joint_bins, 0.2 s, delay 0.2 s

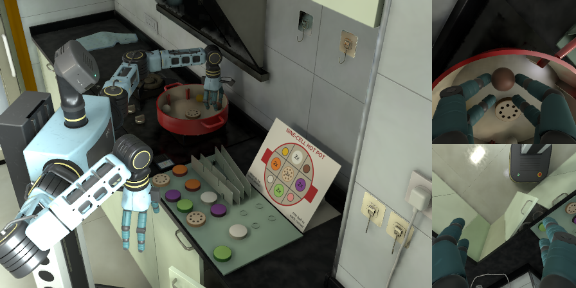R joints 146 74 -109 121 -58 112 141, 329 -291 339, 0 0 -100, 0 100 0, 112, tips 19 -66 131, 19 66 131, -19 66 131, -19 -66 131. L joints 83 98 -84 76 94 -90 59, 338 641 135, 2 -4 -100, -16 -99 4, 32, tips 19 23 131, 19 -26 131, -19 -21 130, -19 21 130. Torso joints 685. Base. Camera 665 -1137 1213, -14 80 -58, 98 17 0

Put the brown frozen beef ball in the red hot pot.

128 128 128 128 128 128 128 255 128 128 128 128 128 128 128 128 128 128 128 128 128 128 128 128 128 128 128 39 128 128 128 128 128 128 128 128 128 128 128 128 128 128 128 128
